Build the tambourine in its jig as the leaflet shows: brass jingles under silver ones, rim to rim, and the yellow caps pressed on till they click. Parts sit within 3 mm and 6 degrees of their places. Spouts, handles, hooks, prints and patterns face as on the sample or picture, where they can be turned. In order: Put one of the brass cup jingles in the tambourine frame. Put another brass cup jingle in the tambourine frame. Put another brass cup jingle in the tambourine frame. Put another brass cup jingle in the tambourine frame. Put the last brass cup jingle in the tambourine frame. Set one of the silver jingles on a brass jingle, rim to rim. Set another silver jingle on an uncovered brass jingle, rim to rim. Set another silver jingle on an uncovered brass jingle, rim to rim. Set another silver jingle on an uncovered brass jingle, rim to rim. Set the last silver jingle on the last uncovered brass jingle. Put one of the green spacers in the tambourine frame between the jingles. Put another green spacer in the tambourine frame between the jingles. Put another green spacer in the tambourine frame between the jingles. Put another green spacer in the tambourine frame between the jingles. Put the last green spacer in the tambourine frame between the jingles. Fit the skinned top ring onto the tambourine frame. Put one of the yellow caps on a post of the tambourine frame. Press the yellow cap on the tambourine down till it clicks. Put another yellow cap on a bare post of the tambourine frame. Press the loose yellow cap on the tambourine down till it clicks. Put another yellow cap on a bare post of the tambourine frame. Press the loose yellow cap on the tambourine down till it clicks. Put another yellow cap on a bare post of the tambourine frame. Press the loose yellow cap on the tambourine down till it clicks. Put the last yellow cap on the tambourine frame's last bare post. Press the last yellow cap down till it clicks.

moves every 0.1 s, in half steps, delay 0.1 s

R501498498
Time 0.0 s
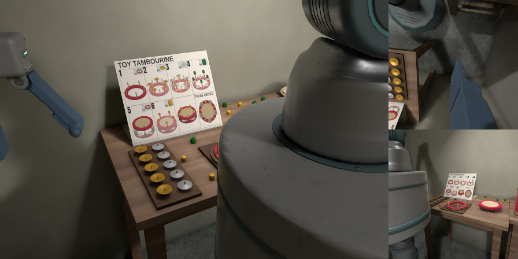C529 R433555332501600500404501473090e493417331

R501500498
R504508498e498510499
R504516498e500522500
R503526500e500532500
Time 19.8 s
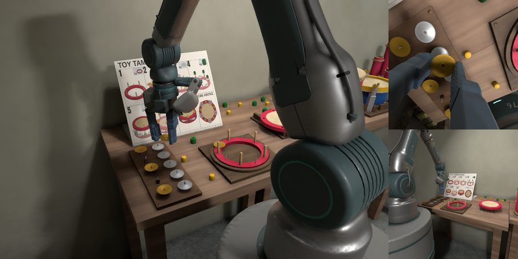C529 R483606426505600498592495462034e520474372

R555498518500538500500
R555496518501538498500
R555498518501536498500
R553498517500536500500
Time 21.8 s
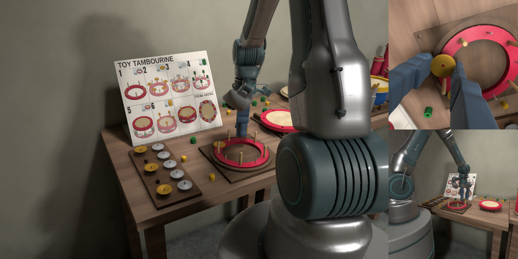C529 R535614444499600494489494401034e542477386

R500500497500500500500
hold
hold
hold
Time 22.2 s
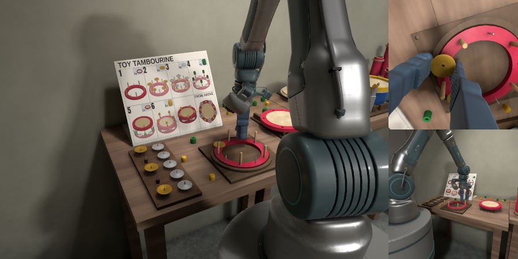C529 R535615444499600494489494401034e542478386

hold
R498498499
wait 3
R500502497
R498506496
R500512497
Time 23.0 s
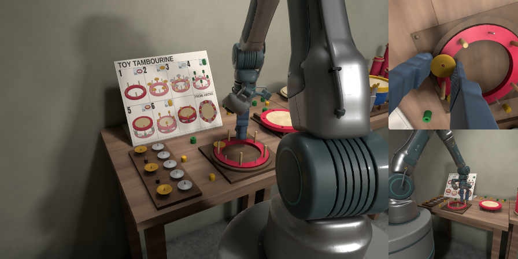C529 R535616444499600494489494401034e541478386

R498518499
R500518500
R500512500
R500504497
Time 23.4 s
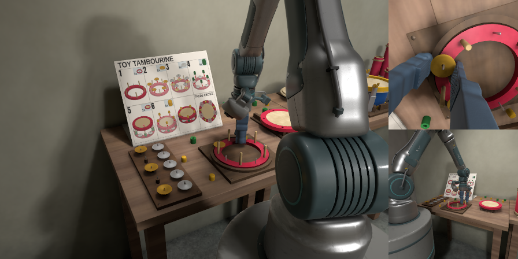C529 R535619444499600494489494401034e541480389

R500500497
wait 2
R501498498500500500510
R501498498500500500508
hold
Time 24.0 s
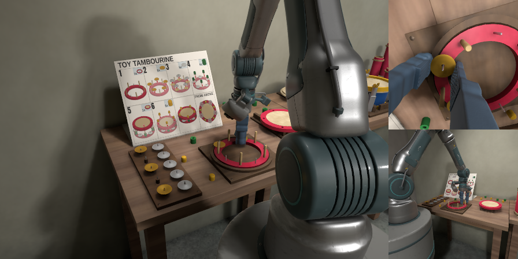C529 R535620444499600494489494401037e541480389

R498498499
R500496497
R498492496
R499482494
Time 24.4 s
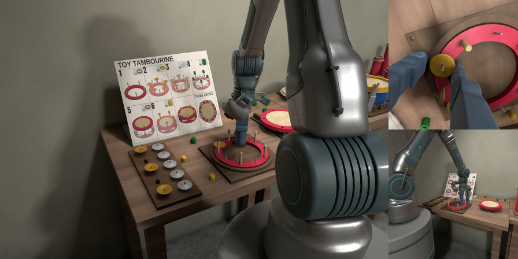C529 R535619444499600494489494401042e541479389

R500468497
R487464494
R459474490500498500500
R431484484500496500500
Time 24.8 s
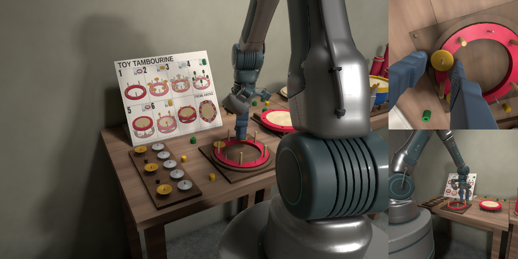C529 R533614443499600494490494401042e540477384

R412492482500494500500
R403496477500494500500
R401498477500494500500
R402498479500494503500
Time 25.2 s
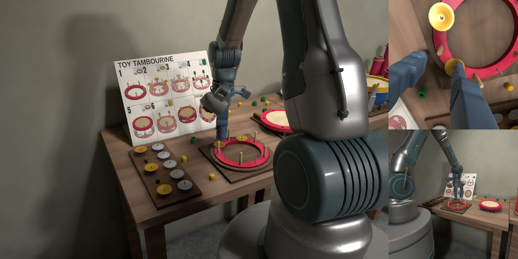C529 R513612439500600494494494400042e530476382

R402498479500494503500
R403498477500494503500
R402498479499492502500
R402496479499492502500
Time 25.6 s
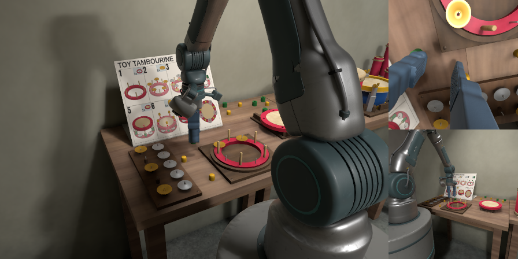C529 R492612435500600495499495400042e520478380

R402498479500494503500
R405498478500494503500
R409500479499494502500
R420500482499496502500
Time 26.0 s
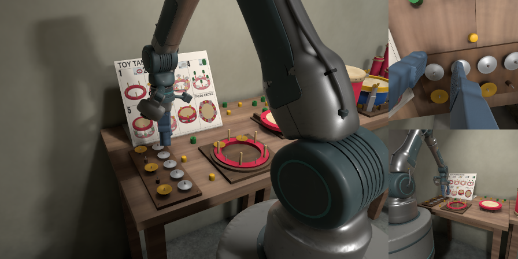C529 R471612430501600494504494400042e510482379

R436500485
R455500490500498503500
R472500493
R485500496
